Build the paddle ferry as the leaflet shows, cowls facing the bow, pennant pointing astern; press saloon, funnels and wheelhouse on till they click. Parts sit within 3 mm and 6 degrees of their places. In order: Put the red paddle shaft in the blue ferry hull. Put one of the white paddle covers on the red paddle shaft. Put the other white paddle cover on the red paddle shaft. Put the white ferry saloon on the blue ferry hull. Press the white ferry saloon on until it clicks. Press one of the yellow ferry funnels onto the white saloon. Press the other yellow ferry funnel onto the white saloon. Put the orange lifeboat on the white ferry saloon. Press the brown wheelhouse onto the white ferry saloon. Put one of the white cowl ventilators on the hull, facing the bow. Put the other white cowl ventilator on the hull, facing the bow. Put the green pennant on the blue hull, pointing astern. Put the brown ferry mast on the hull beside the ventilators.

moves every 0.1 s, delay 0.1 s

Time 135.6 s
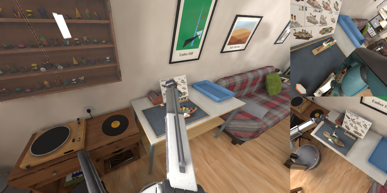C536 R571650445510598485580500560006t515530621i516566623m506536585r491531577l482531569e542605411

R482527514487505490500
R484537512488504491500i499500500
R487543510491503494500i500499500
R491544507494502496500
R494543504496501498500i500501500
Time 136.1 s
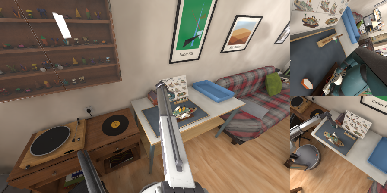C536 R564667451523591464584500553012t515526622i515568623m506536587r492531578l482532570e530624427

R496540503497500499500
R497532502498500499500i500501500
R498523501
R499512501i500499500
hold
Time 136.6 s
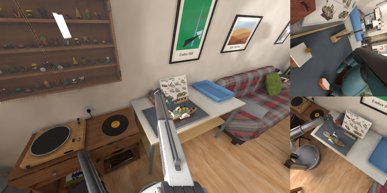C536 R562684452525588460585500553012t515526622i516569623m506536587r492531578l482532570e528638429

hold
Ri500501500
hold
hold
R501500500i499500500
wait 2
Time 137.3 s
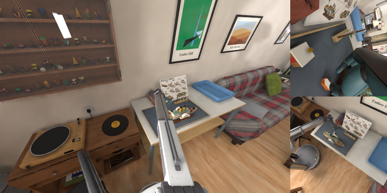C536 R562684452525588461585500553012t515526622i515569623m506536587r492531578l482532570e528638429

hold
R504508495500503500500i500501500
R507517489500505500500
R509522486499504500500
R509522486499503500500i500500501
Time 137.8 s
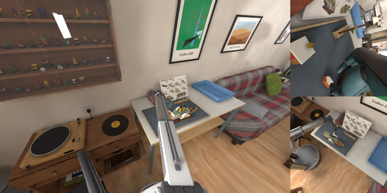C536 R565690448523588459587500549012t515526622i515569623m506536587r492531578l482532570e530643427

R507519489
R505514492
R502508496
hold
hold
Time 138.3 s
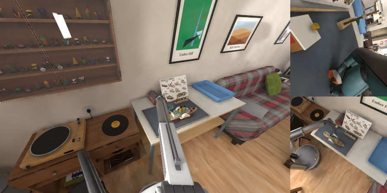C536 R567696444522588458588500548012t515526622i515569623m506536587r492531578l482532570e532648424

Rt500503500i500494499
Rt500505500i501493499
hold
Rt500504500i500499500
Rt500504500i500501500
Rt500504500
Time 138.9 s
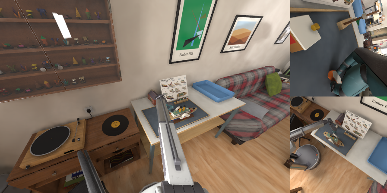C536 R567696445522588458588500548004t515531622i516563622m506536587r492531578l482532570e532648424

Rt500504500
Rt500502500i500501500
Rt500502499i500501500m500500499r500500499
Rt500506498i500496500m501499496r500499496l501499497
Rm501498496l502499496
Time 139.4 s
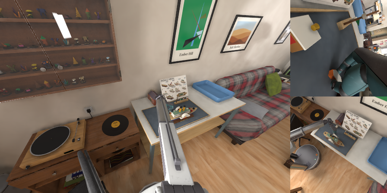C536 R567696445522588458588500548002t515534622i516565622m506536587r492531578l482532570e532648424

Rm500498496r500499496
Rt501506499i501493499m500498496r500499496l502499496
Rt501507499i501492499m500498496r500499496l501499496
Rm500499496r500499496l501499496
R500494500t501508498m500499496r500499496
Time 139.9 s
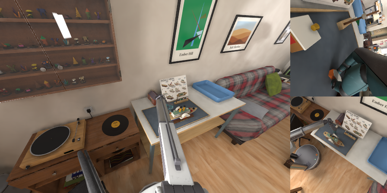C536 R567696445522588458588500548000t515535622i516564622m507533580r492529572l483530563e532648424

R500483500i501494499m500499496r500499496l500500498
R501472499500498500500
R501463496500493500500t501509497m500500497r500500497l500501499
R501457492500488500500
R501456489500484500500
